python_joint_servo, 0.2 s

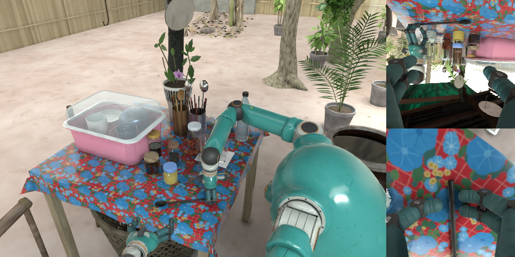R joints 115 43 -87 112 -92 81 151, 421 -31 10, 4 -7 -100, -55 83 -8, 20, tips 0 -19 130, 12 18 130, -12 18 130. L joints 24 87 2 99 -27 61 11, 485 295 162, 25 -91 -34, 97 26 0, 95, tips 0 57 146, 12 -55 147, -12 -55 147. Torso joints 386. Camera 94 817 886, 37 -78 -50, -91 -42 -1
right.servo_j([2.008, 0.757, -1.521, 1.958, -1.604, 1.415, 2.629])
right.gripper.move(0.020)
right.move_thumb(0.000, -0.019, 0.130)
right.move_index(0.012, 0.018, 0.130)
right.move_middle(-0.012, 0.018, 0.130)
left.servo_j([0.418, 1.526, 0.040, 1.722, -0.473, 1.072, 0.195])
left.gripper.move(0.095)
left.move_thumb(0.000, 0.057, 0.146)
left.move_index(0.012, -0.055, 0.147)
left.move_middle(-0.012, -0.055, 0.147)
torso.move(0.386)

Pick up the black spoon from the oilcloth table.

right.servo_j([2.000, 0.754, -1.526, 1.955, -1.615, 1.409, 2.631])
right.move_middle(-0.012, 0.019, 0.131)
left.gripper.move(0.096)
left.move_index(0.012, -0.056, 0.147)
left.move_middle(-0.012, -0.056, 0.147)
